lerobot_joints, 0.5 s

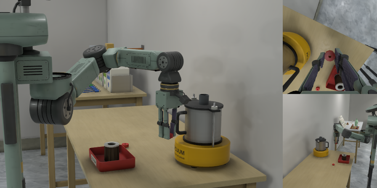R joints -60 109 77 121 67 91 3, 617 -28 166, -1 0 -100, -91 -42 1, 29. Torso joints 612. Base. Camera 153 -1314 557, 27 95 -19, 96 -27 0
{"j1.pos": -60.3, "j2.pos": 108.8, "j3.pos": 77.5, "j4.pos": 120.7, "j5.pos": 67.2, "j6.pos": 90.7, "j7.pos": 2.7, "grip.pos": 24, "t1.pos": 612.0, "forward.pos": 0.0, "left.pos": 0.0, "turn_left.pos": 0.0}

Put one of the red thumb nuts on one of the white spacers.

{"j1.pos": -55.0, "j2.pos": 112.9, "j3.pos": 77.6, "j4.pos": 103.7, "j5.pos": 64.9, "j6.pos": 95.7, "j7.pos": -48.8, "grip.pos": 20, "t1.pos": 611.7, "forward.pos": -0.1, "left.pos": 0.0, "turn_left.pos": 0.0}
